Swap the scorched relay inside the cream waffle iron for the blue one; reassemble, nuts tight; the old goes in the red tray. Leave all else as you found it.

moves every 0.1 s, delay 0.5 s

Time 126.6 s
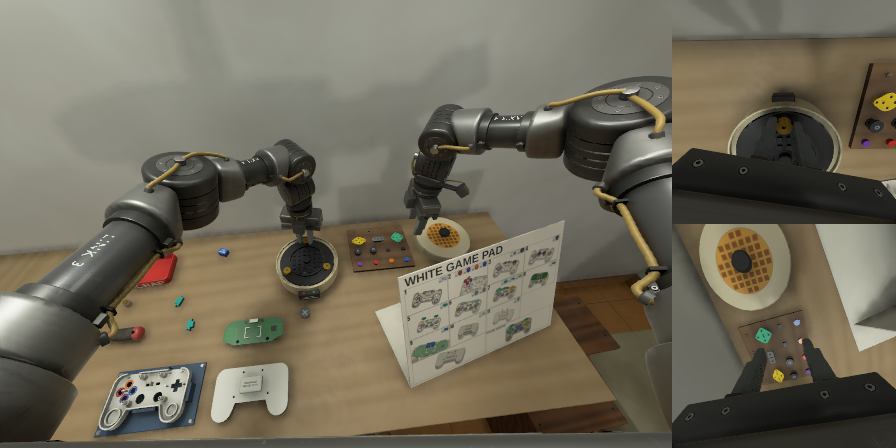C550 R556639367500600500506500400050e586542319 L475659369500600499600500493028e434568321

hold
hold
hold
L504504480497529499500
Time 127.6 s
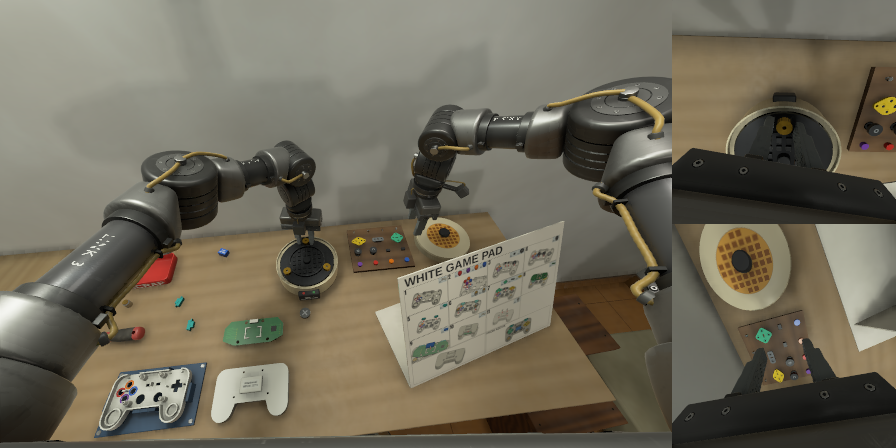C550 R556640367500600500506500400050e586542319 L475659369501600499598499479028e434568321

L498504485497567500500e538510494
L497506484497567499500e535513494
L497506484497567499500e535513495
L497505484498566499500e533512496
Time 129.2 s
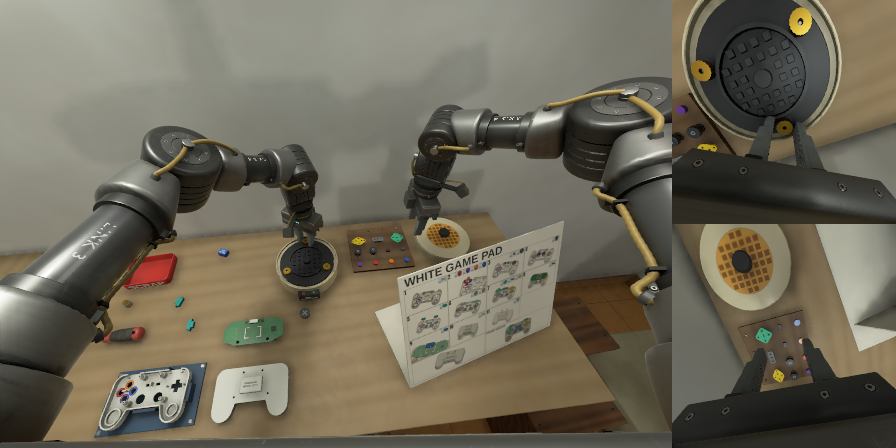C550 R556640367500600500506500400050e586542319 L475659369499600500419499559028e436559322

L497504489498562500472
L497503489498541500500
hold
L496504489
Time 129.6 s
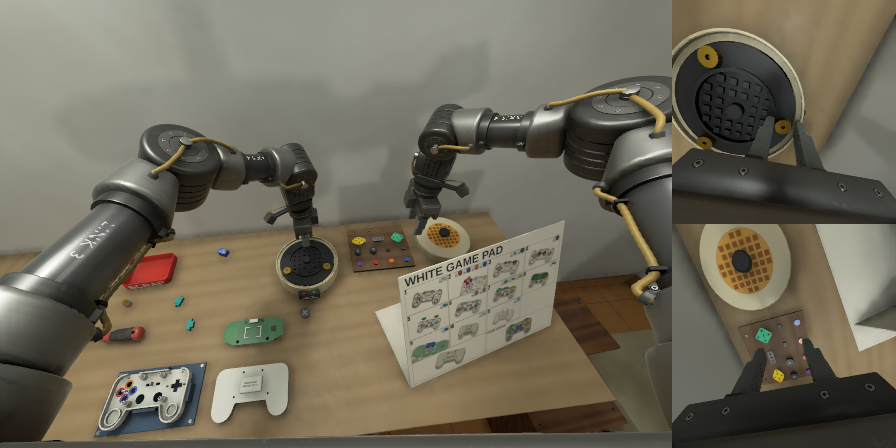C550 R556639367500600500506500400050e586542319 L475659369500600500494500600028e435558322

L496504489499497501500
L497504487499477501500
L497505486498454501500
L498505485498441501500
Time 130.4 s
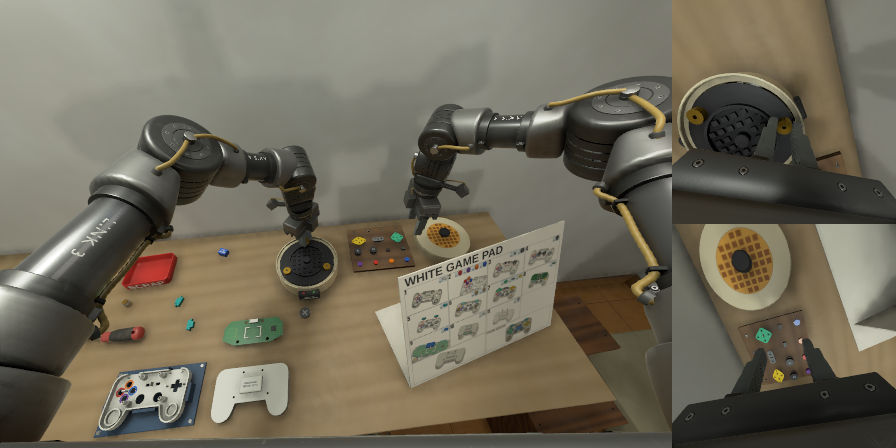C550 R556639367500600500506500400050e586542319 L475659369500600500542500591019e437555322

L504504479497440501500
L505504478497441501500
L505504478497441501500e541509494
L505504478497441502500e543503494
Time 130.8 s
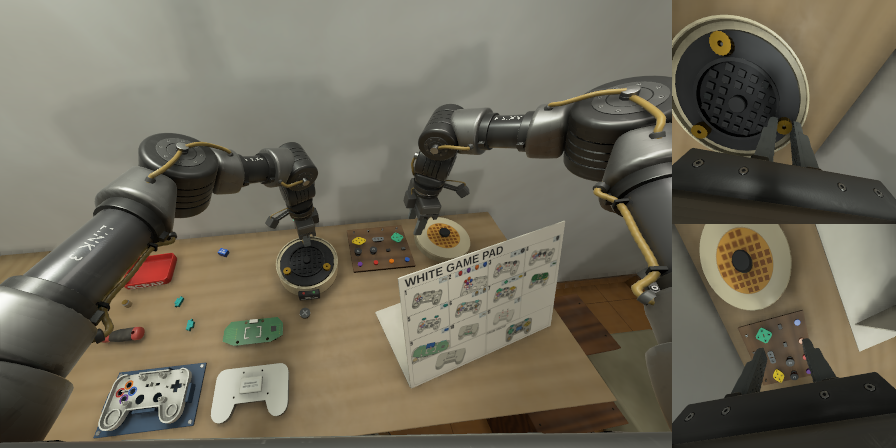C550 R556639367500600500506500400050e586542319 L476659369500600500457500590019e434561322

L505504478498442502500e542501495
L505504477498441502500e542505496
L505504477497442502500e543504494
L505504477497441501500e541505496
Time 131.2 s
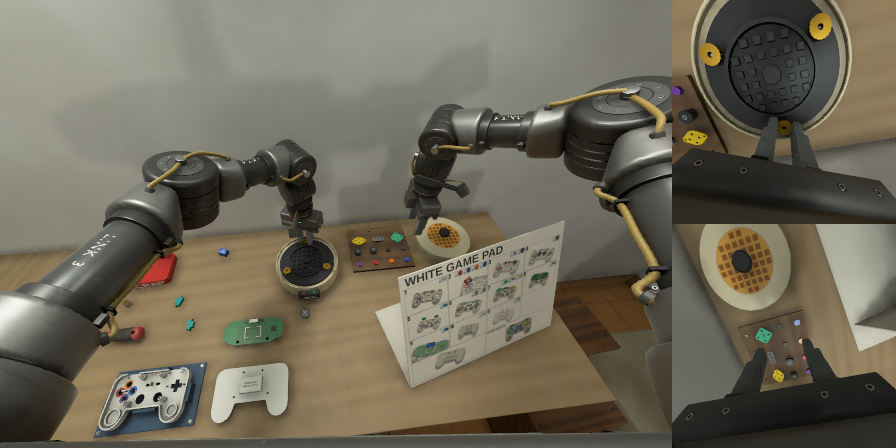C550 R556639367500600500506500400050e586542319 L475659369500600499402500522019e434568321

L506504477497442501500e541505495
L506504478497442501500e541505495
L506504478497441501500e542505495
L506504478497441501500e541505495
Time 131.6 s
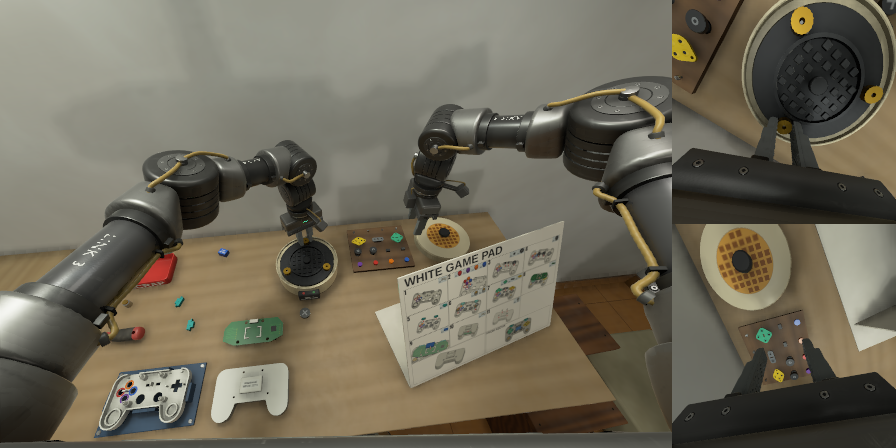C550 R556640367500600500506500400050e586542319 L475659369499600499422499438019e434567321

L506504478497441501500e540505496
L506504479497442501500e539505495
L506504479498441501500e538506496
L506504479498440501500e538506496
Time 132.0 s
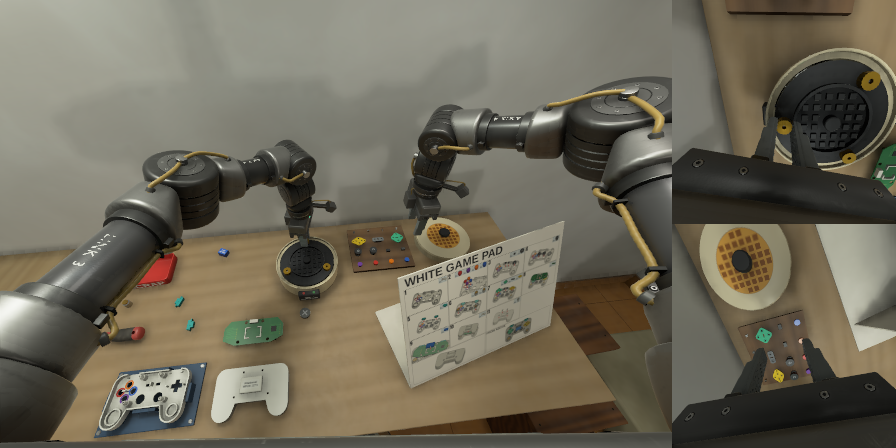C550 R556640367500600500506500400050e586542319 L475659369500600499498499400019e434567321

L507504480498444501500e540506494
L506503480498465500500
L506501480
hold
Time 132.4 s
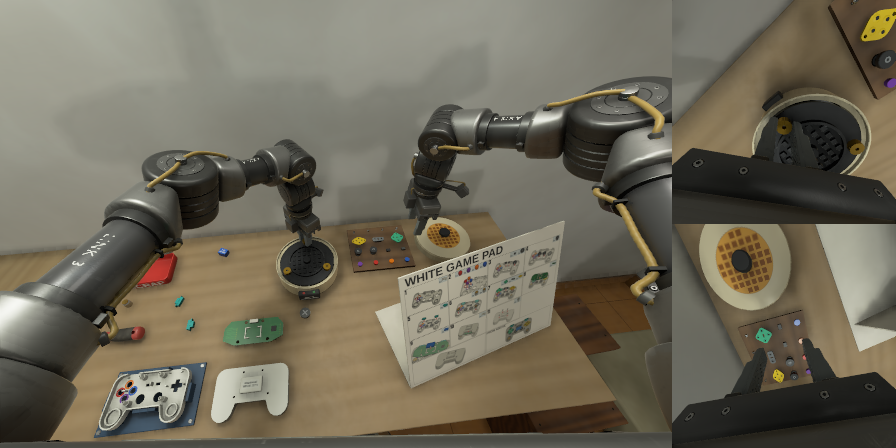C550 R556639367500600500506500400050e586542319 L475659369500600498576499435019e434567321

hold
hold
L506499480498505500500
L504494481498506500500
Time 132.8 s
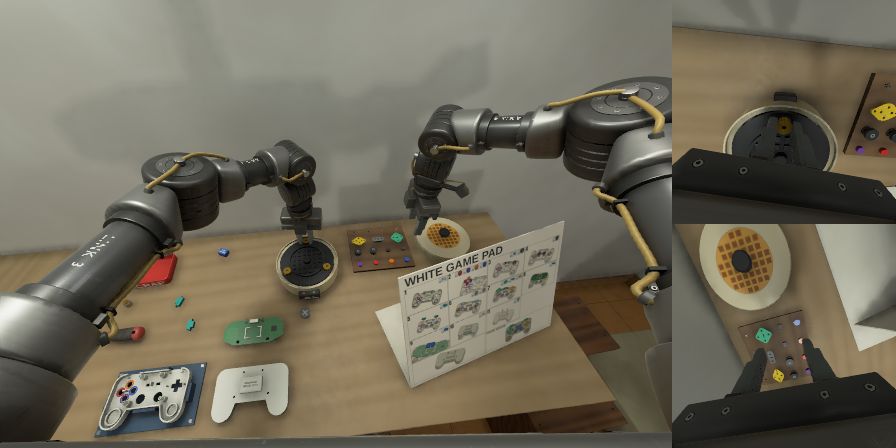C550 R556640367500600500506500400050e586542319 L475659369500600499600500498019e434568321

L500491482498513500500e532489499
L496492482497523499500e529486500
L490494482498535499500
L485498483498544499500
L481501485498549500500
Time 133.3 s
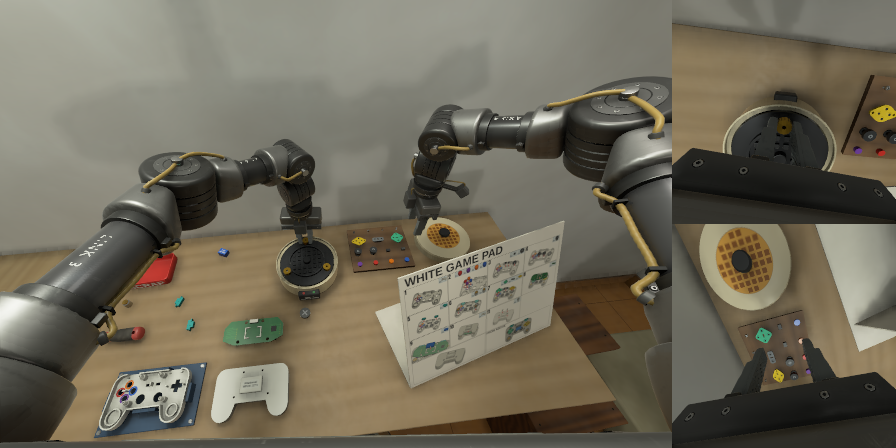C550 R556640367500600500506500400050e586542319 L475658369500600499600500498019e433568321

L480502487498550500500
L479502489499550500500
L478503490499550500500
L476502492500550501500
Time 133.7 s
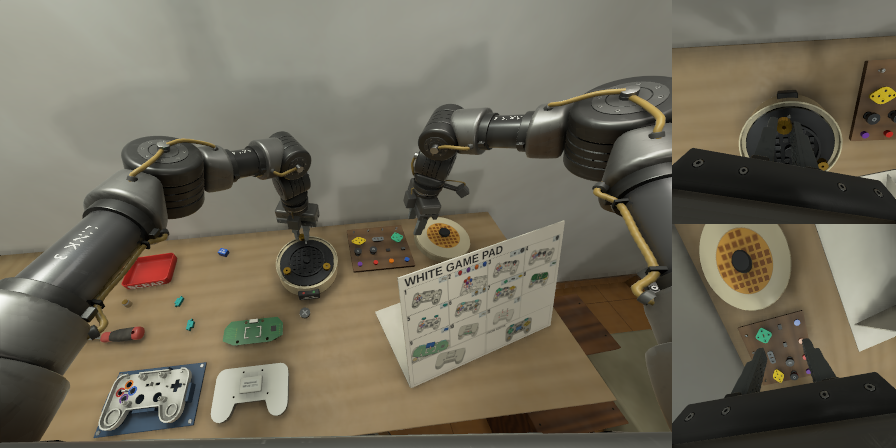C550 R556639367500600500506500400050e586542319 L472653369501600500597499475019e428561322

L476502494500550500500
L476503494500550500500
L476505494500549500500e515504502
L477508494500550500500e514510503
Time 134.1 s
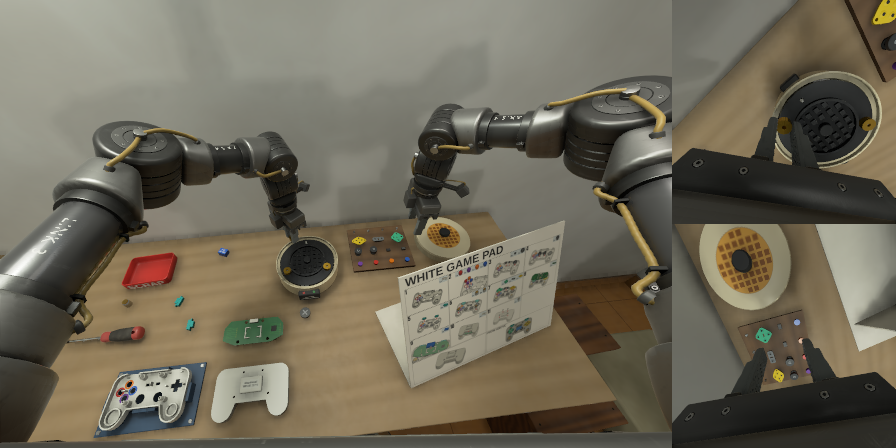C550 R556639367500600500506500400050e586542319 L465652367501600499562499421019e422556322

L477513494500550500500e514515502
L478520494500549500500e516521503
L479525495500546500500e517526502
L484533494500534501500e524533503
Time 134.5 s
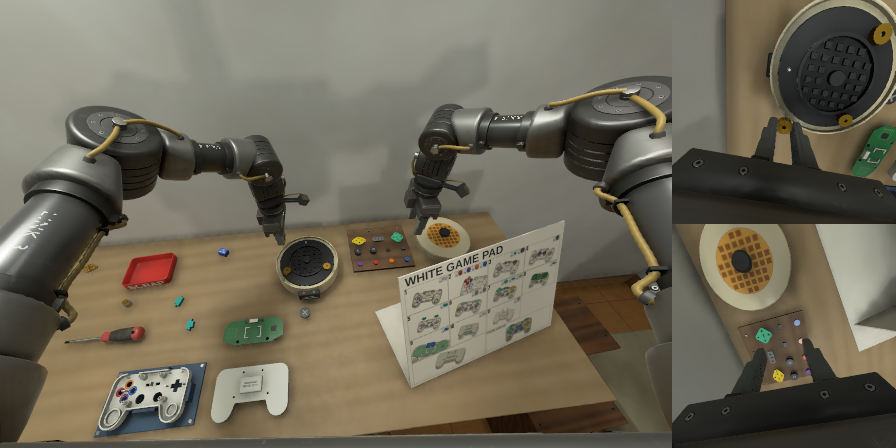C550 R556639367500600500506500400050e586542319 L457653366500600499497499400019e417551322

L489533496500520501500e529533502
L495529497500509500500e533531503
L497523496e533525503
L498515496e532519503
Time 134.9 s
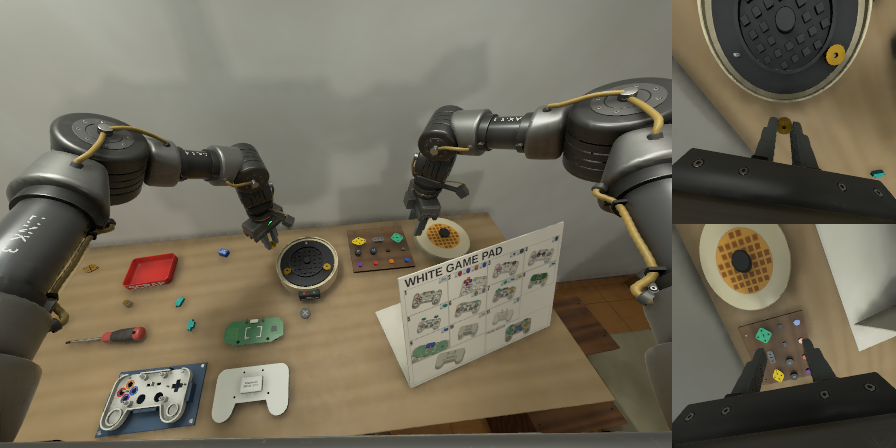C550 R556640367500600500506500400050e586542319 L449658365500600499434499425019e411554321

L498509496
L498505496
L497502497500499500511
hold
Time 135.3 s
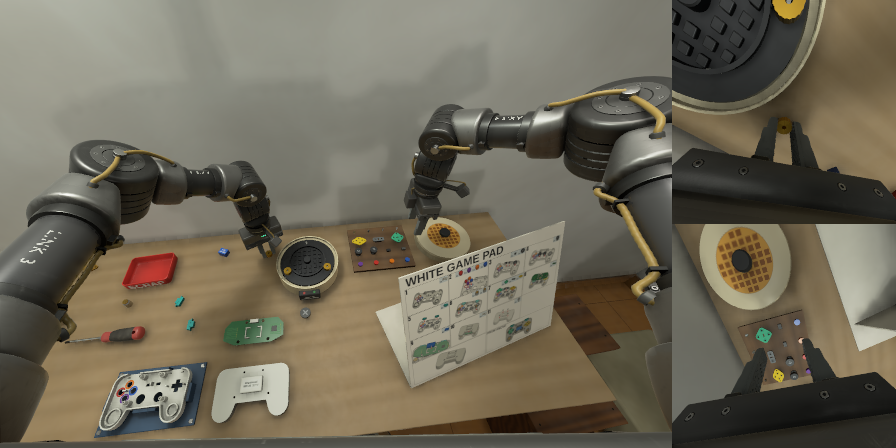C550 R556639367500600500506500400050e587542319 L445670364499600499413499451019e411564320

L497502497500500501500
L497501497500501501500
L498501497
hold
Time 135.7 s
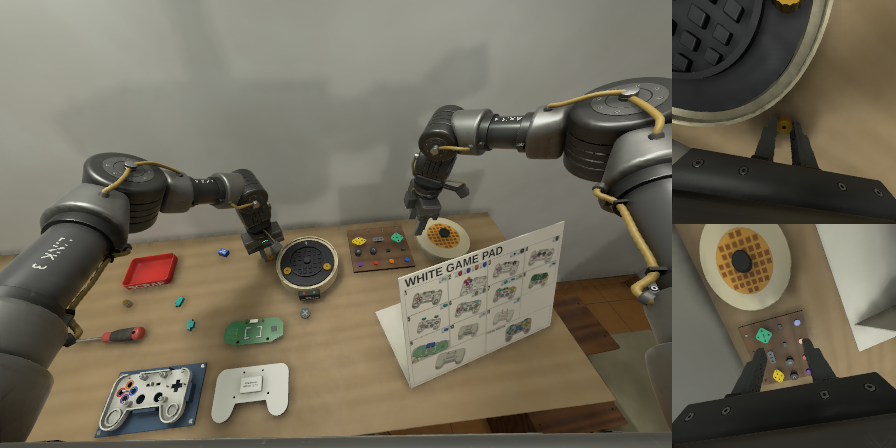C550 R556640367500600500506500400050e586542319 L445674364499600499413499451019e411568320

hold
L497501496
hold
hold
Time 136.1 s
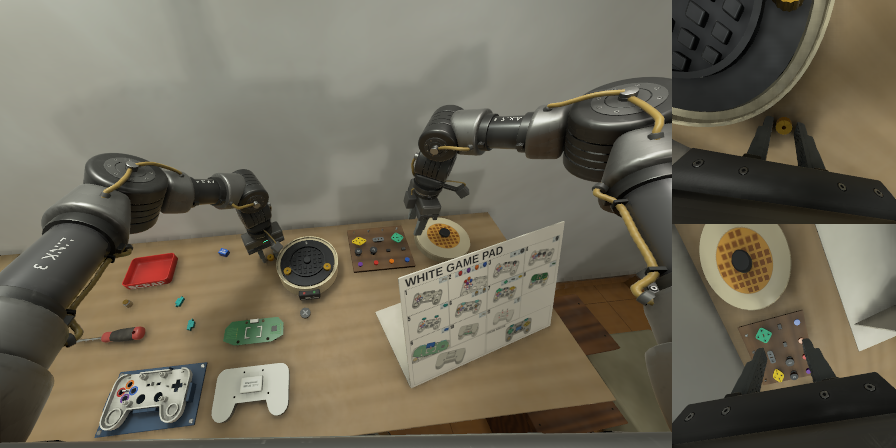C550 R556640367500600500506500400050e586542319 L445674364499600499413499451030e412568320

hold
L497496497
L498490496500501500500
L498480496500505500500
L500473494500511500500
L503468491500526500500
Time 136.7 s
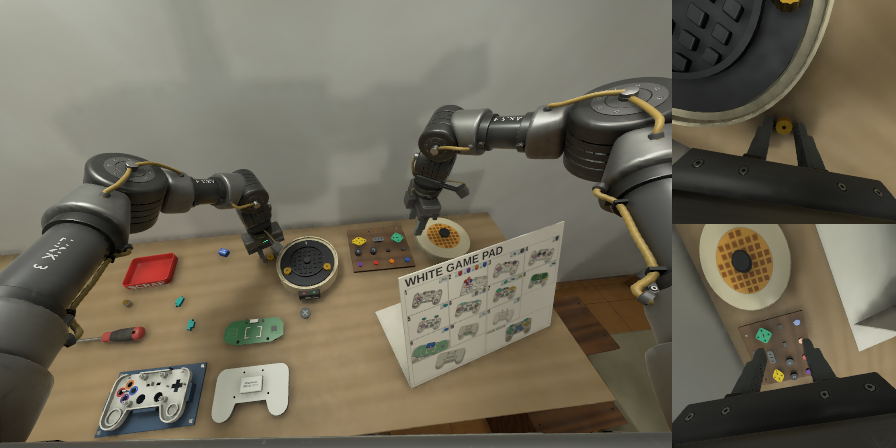C550 R556640367500600500506500400050e586542319 L445674364499600499413499451030e411568320

L507470487500540500500
L509477486499549500500e527481507
L509484486499550501500e529487507
L509490485500551500500e526493505
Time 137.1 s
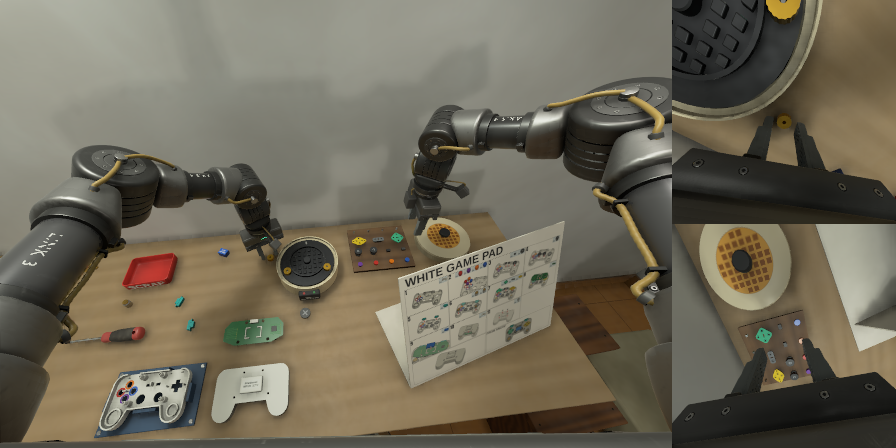C550 R556640367500600500506500400050e586542319 L446668364499600500411499455030e410565320

L509493485500552500500e528494505
L509496485500552500500e529493506
L509498485500552500500e530496506
L509497486500551500500e529498505
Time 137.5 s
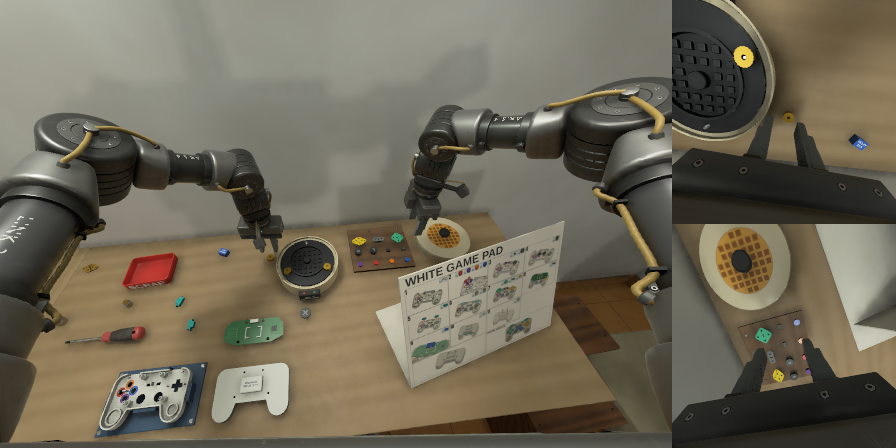C550 R556640367500600500506500400050e586542319 L449657360499600500400499508030e408553320

L509501485499551500500e530502506
L509500486500551500500e528503505
L509498487500551500500e529498505
L509502484500552501500e527504505
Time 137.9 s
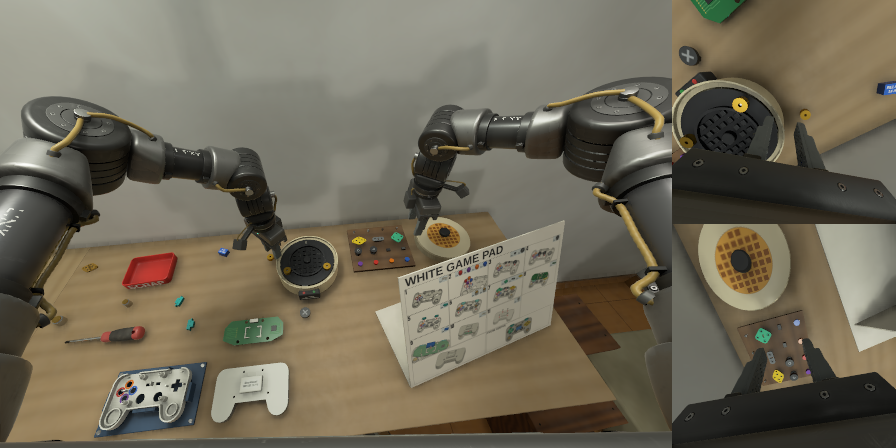C550 R556640367500600500506500400050e586543319 L454654355500600501430499571030e408549320

L509499486500551500500e529500505
L508501486500547500500e530498505
L507501488500542500500e533496505
L505500491500533500500
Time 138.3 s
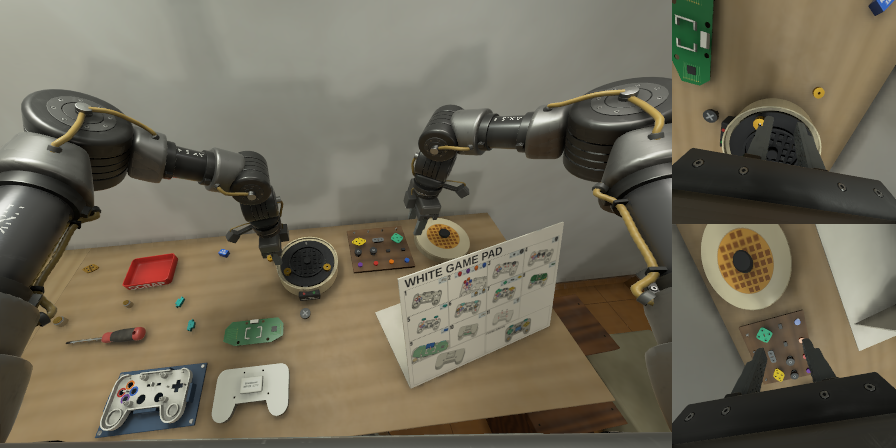C550 R556639367500600500506500400050e586541319 L458653350500600501493499600030e410545320

L503501493500523500500
L500502495500512501500
hold
L497501499500501500500
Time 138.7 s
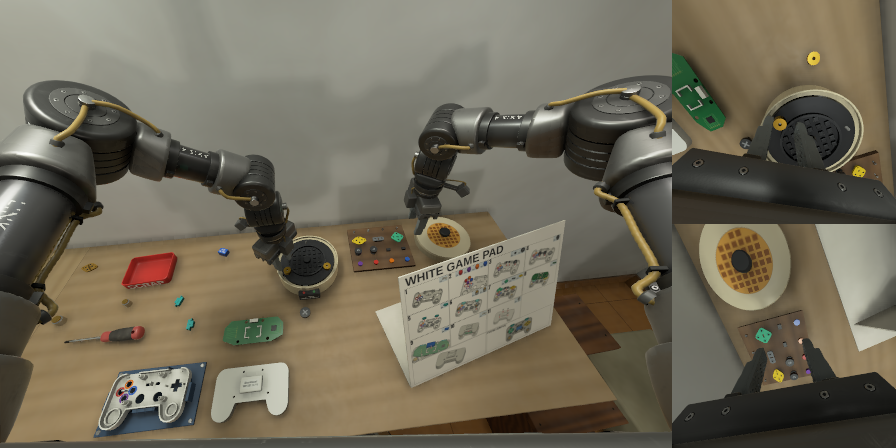C550 R556639367500600500506500400050e586542319 L463652345501600501557499582030e413544321

hold
hold
L498501498
L498504498
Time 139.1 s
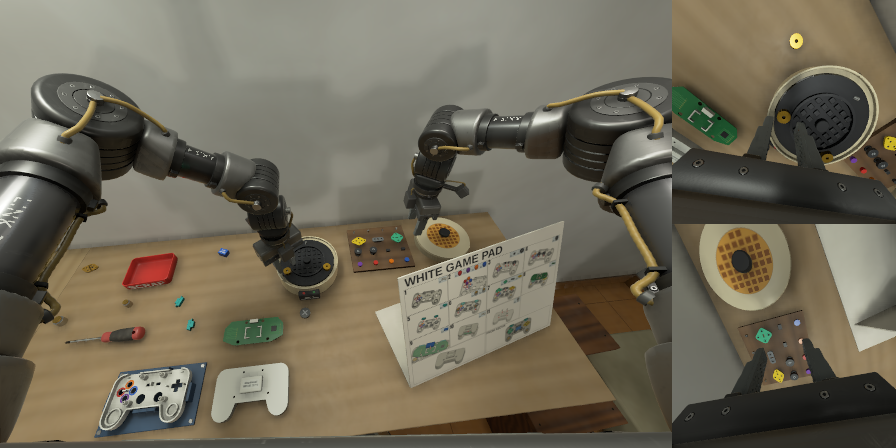C550 R556640367500600500506500400050e586542319 L464653343500600500578500563030e415542321

L498510498
L498515499
L498517499
L497514499500501500500
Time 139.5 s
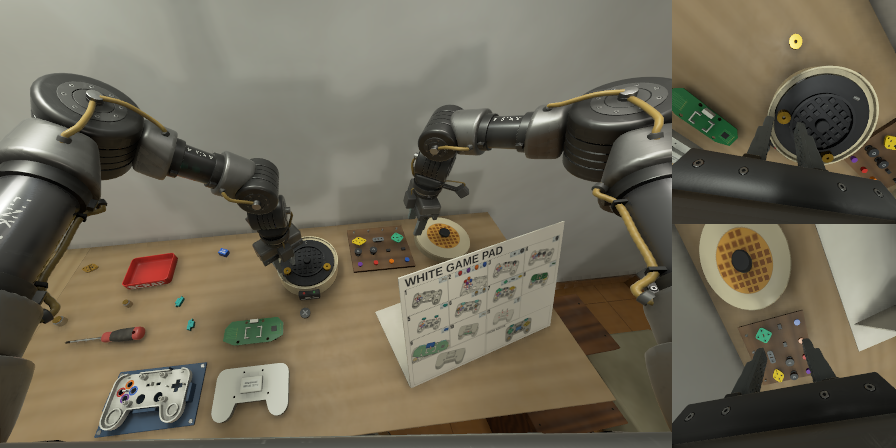C550 R556640367500600500506500400050e586542319 L464653343501600500578499562030e415542321

L497509499
L497504499500500501470
hold
L498501498500499500500
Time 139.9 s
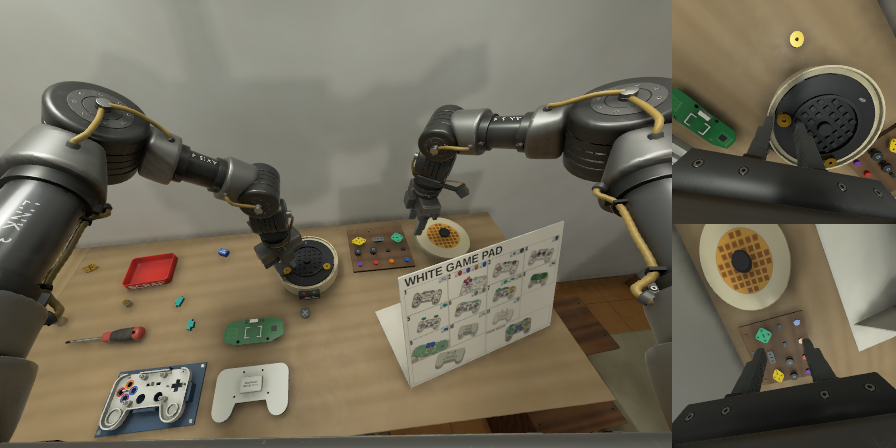C550 R556640367500600500506500400050e586542319 L464656343501600500578499562030e416544321

hold
hold
hold
hold
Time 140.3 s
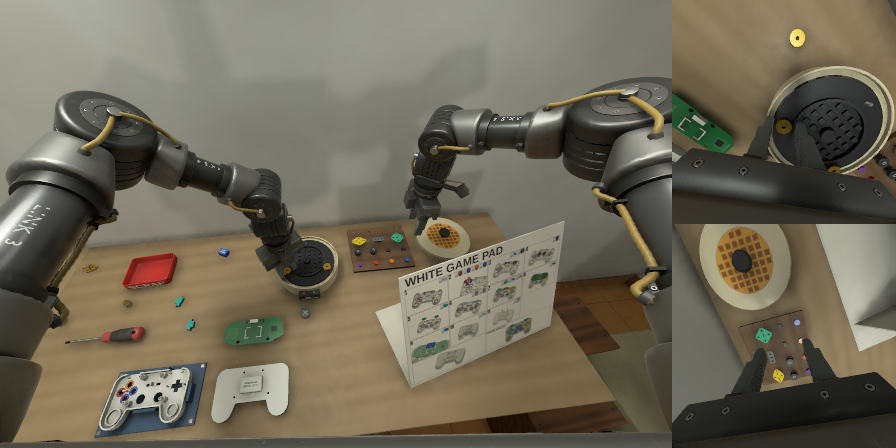C550 R556640367500600500506500400050e586542319 L464659343500600500578500562026e417547321

L498501498501475500500
L498501498501451500500
L498501498500436500500
L498501498500436500500
L498501498500435500500
L498501498500435500500
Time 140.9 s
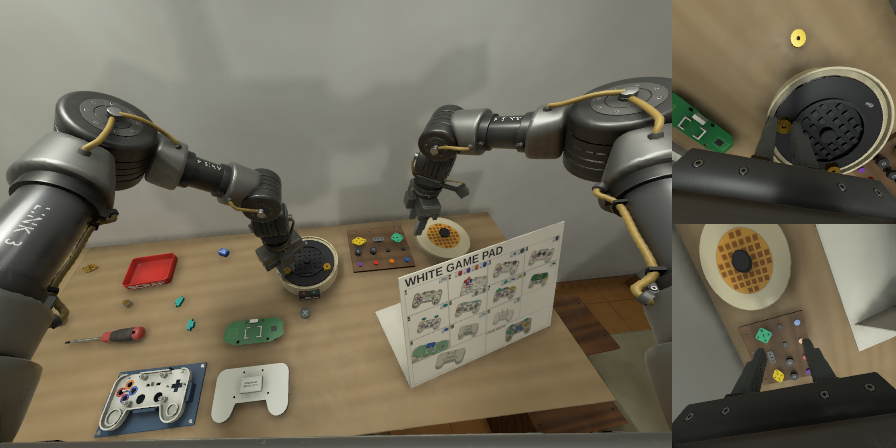C550 R556640367500600500506500400050e586542319 L464659343500600500578500563020e417547321

L498501498500435500500
L498501498500435500500e517515502
L498501498500435500500
L498501498500435500500
